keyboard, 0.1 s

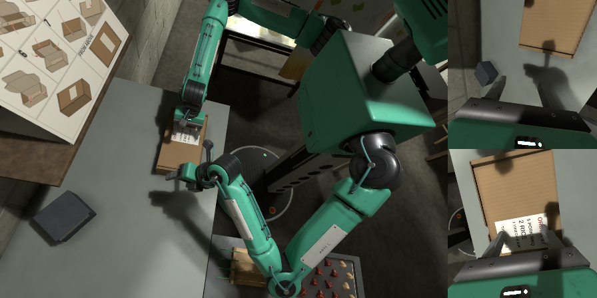R 21 783 423, -5 97 -25, -99 -2 10, 79. L 9 694 197, -54 84 6, 83 54 -9, 70. Base. Camera 876, 20 88 42, 97 -23 0

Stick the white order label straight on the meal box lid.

R> r14 w3 x1
